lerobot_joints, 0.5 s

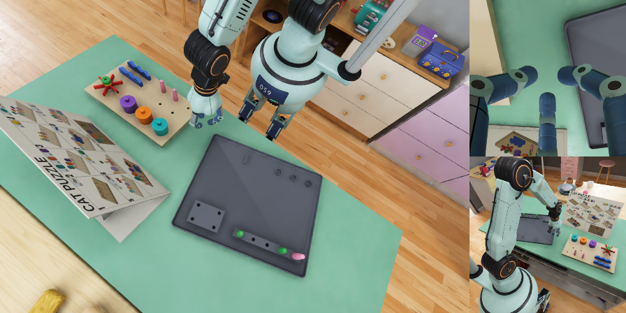R joints 10 21 119 0 32 -69, 396 -80 122, -1 -3 -100, 51 86 -3, 24, tips 0 -20 147, 17 10 146, -17 10 146. Torso joints 274. Base. Camera 697 154 688, -41 -13 -90, -57 81 14
{"j1.pos": 10.0, "j2.pos": 21.3, "j3.pos": 119.0, "j4.pos": -0.4, "j5.pos": 31.9, "j6.pos": -69.2, "grip.pos": 17, "thumb_x.pos": 0.0, "thumb_y.pos": -20.1, "thumb_z.pos": 146.7, "index_x.pos": 16.9, "index_y.pos": 10.0, "index_z.pos": 146.4, "middle_x.pos": -17.3, "middle_y.pos": 9.6, "middle_z.pos": 146.3, "t1.pos": 273.8, "forward.pos": 0.0, "left.pos": 0.0, "turn_left.pos": 0.0}

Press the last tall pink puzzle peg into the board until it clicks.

{"j1.pos": -5.0, "j2.pos": 23.9, "j3.pos": 112.9, "j4.pos": -2.3, "j5.pos": 35.3, "j6.pos": -51.2, "grip.pos": 17, "thumb_x.pos": 0.0, "thumb_y.pos": -20.0, "thumb_z.pos": 146.8, "index_x.pos": 16.5, "index_y.pos": 10.2, "index_z.pos": 146.4, "middle_x.pos": -18.0, "middle_y.pos": 10.4, "middle_z.pos": 146.2, "t1.pos": 273.8, "forward.pos": 0.0, "left.pos": 0.0, "turn_left.pos": 0.0}
